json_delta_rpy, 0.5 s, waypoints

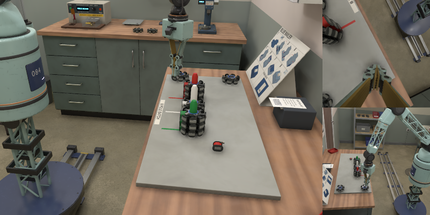R 724 205 911, 0 0 -100, -81 59 0, 0. Base. Camera 806 -1071 1384, -10 88 -46, 99 12 1

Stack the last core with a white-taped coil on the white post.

{"arm": {"position": {"x": 5.7, "y": 8.0, "z": 12.6}, "rotation": {"roll": 0.0, "pitch": 0.0, "yaw": 9.0}, "grip": 0.23}, "base": {"forward": 0.0, "left": 0.2, "turn_left": 0.0}}
